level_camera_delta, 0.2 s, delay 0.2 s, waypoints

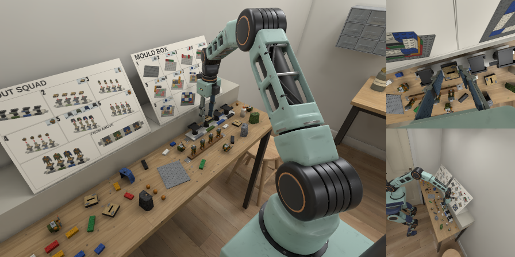R 70 560 829, -1 100 -1, 70 1 71, 48. Base. Camera 635, 1 61 79, 100 -1 0

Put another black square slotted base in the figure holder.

R469480468500500500506
